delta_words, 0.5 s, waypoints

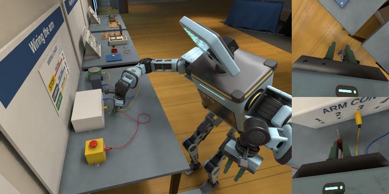R -225 765 851, -36 93 -6, -20 -1 98, 14. L 312 624 334, -14 98 -15, -67 1 74, 31. Base. Camera 818, -1 61 80, 100 2 0

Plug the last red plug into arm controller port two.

R left 14 up 1 away 8 tipaway 0 close 14 L right 0 B500500500
